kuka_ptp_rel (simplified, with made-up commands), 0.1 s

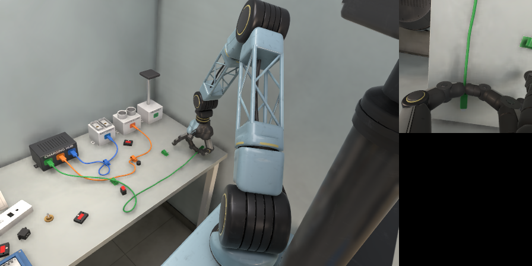R joints 56 47 14 106 -21 30 -31, 512 -457 31, 0 0 -100, 100 5 0, 0, tips 0 -13 158, 30 116 164, 0 8 160, -30 116 164. Torso joints 539. Base. Camera -37 425 879, 43 -69 -58, -79 -60 12

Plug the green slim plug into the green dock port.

PTP_REL {A1 0.11, A2 -0.45, A3 0.16, A4 0.09, A5 0.15, A6 0.36, A7 -0.11}
GRIP(0.3)
SET_index({index_x 0.0, index_y -2.3, index_z 1.2})
SET_ring({ring_x 0.0, ring_y -1.5, ring_z 1.1})
